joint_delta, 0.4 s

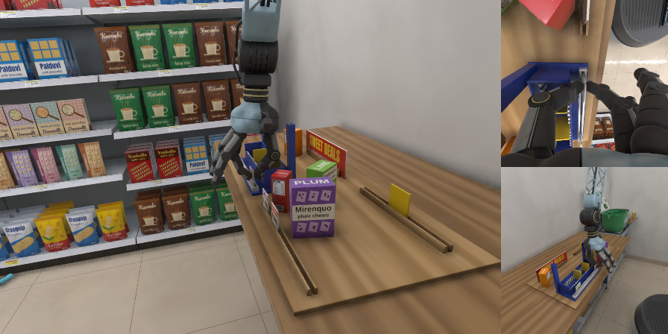R joints 7 82 26 95 114 -26 81, 616 159 861, -11 3 -99, -95 29 11, 0, tips 0 -13 175, 30 95 176, 0 10 177, -30 95 176. Torso joints 876. Camera 303 -426 1126, 44 83 -36, 87 -49 -7

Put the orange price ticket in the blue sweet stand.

R500500500500500500500502t500499499i500500500m500500499r500500500
